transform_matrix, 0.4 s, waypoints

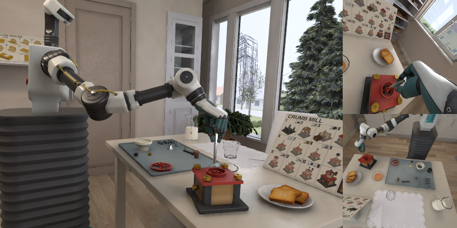R 474 -701 966, 3 -2 -100, 66 -75 4, 0, tips 15 37 124, 16 56 126, 6 45 62, -10 43 56, -22 41 51. Base. Camera -38 -1325 1143, 47 87 -12, 88 -47 3
matrix: 0.753 0.657 0.031 0.474 0.658 -0.753 -0.021 -0.701 0.009 0.036 -0.999 0.966; gripper: 0.000; thumb: 0.015 0.037 0.124; index: 0.016 0.056 0.126; middle: 0.006 0.045 0.062; ring: -0.010 0.043 0.056; little: -0.022 0.041 0.051
base: 0.000 0.000 0.000

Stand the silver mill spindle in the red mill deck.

matrix: 0.771 0.636 0.030 0.470 0.636 -0.771 -0.029 -0.715 0.005 0.041 -0.999 0.948; thumb: 0.017 0.051 0.119; index: 0.019 0.041 0.119; little: -0.021 0.041 0.051
